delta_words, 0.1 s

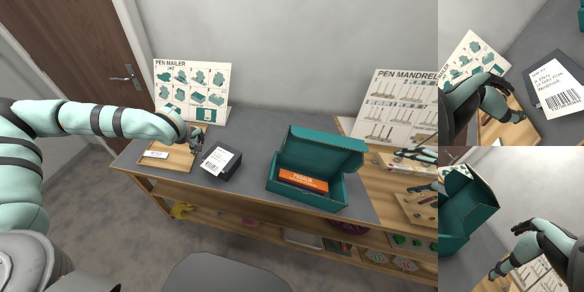R 487 350 211, -12 81 57, -16 -58 80, 81, tips 13 -10 103, 18 89 104, 4 89 105. L -90 393 353, 0 100 1, -30 1 -96, 45, tips 12 -11 104, 18 -68 106, 3 -69 106. Base. Camera 1354, -3 74 67, 100 3 0

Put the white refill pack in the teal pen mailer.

R tipaway 0t500500500i500499500m500501500 L left 56 down 1 away 16 ccw 2 tipleft 1 open 1t500500500i500500500 B500500500
